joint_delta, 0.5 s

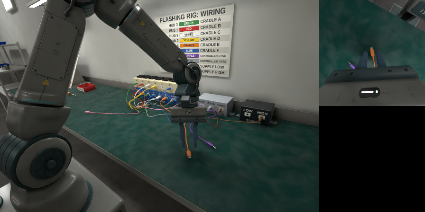R joints -9 26 -33 117 -3 52 126, 410 -177 43, -28 -17 -94, -54 84 0, 26. Torso joints 461. Base. Camera 22 -413 382, 68 61 -40, 64 -77 -9

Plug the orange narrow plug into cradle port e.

R503510503504504486497500 B500500500
